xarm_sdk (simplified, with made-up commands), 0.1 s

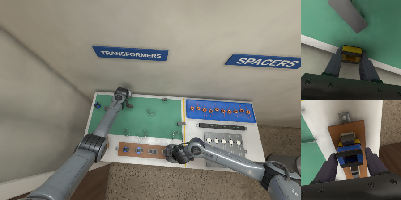R 196 -115 863, 1 17 -99, -100 7 0, 63. L 609 185 819, 34 6 -94, -17 99 0, 40. Base. Head 0 69. Camera 216 0 1733, 36 0 -93, 0 -100 0
right.set_servo_cartesian([195.8, -115.3, 862.8, 180.0, 9.9, -93.9])
right.set_gripper_position(573)
left.set_servo_cartesian([609.5, 185.4, 818.6, -179.9, 20.3, -170.2])
left.set_gripper_position(365)
base.move(0.0, 0.0, 0.0)
head.move(0.0, 68.8)

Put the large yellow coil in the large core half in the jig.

right.set_servo_cartesian([195.8, -115.4, 863.9, 180.0, 9.9, -93.9])
left.set_servo_cartesian([609.3, 185.4, 819.0, -179.9, 20.3, -170.2])
left.set_gripper_position(307)
base.move(-0.2, 0.0, 0.0)
